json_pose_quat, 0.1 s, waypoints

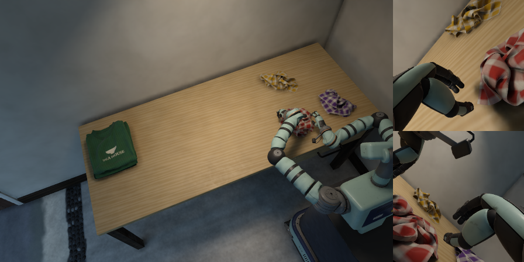R 593 -55 901, 70 -12 -71, 69 -12 71, 28, tips 13 19 104, 17 60 105, 3 60 105. L 683 95 865, 0 0 -100, -100 -3 0, 30, tips 13 -18 105, 18 -60 106, 3 -60 105. Base. Camera -62 819 2394, 50 -11 -86, -36 -93 -9
{"right": {"position": [0.593, -0.055, 0.901], "rotation": [0.294, 0.708, 0.593, 0.246], "gripper": 0.028, "thumb": [0.013, 0.019, 0.104], "index": [0.017, 0.060, 0.105], "middle": [0.003, 0.060, 0.105]}, "left": {"position": [0.683, 0.095, 0.865], "rotation": [0.001, -0.716, 0.698, -0.001], "gripper": 0.030, "thumb": [0.013, -0.018, 0.105], "index": [0.018, -0.060, 0.106], "middle": [0.003, -0.060, 0.105]}, "base": [0.000, 0.000, 0.000]}

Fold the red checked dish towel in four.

{"right": {"position": [0.596, -0.054, 0.895], "rotation": [0.306, 0.718, 0.575, 0.246], "gripper": 0.027, "thumb": [0.013, 0.020, 0.104], "index": [0.017, 0.058, 0.105]}, "left": {"position": [0.683, 0.095, 0.855], "rotation": [0.002, -0.713, 0.701, -0.002], "gripper": 0.029, "index": [0.018, -0.061, 0.106], "middle": [0.003, -0.060, 0.106]}}
